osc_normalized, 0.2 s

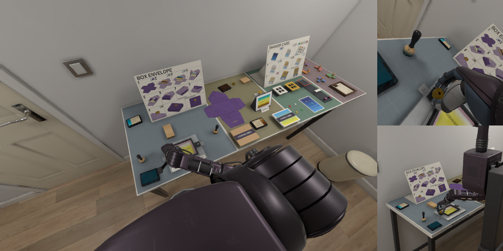R 372 -44 41, 0 0 -100, 100 9 0, 24, tips 11 21 104, 20 58 105, 5 59 105, -8 33 51, -18 33 46. Base. Head -28 57. Camera 110 -31 709, 48 -26 -84, -48 -88 0

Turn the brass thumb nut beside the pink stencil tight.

[0.003, -0.004, -0.004, 0.005, 0.000, 0.666, 0.18, 0.006, -0.017, 0.000, 0.000, 0.002, 0.000, 0.006, 0.009, 0.001, -0.006, 0.000, 0.018, -0.002, -0.005, 0.015, 0.000, 0.000, 0.000, 0.000, 0.000]
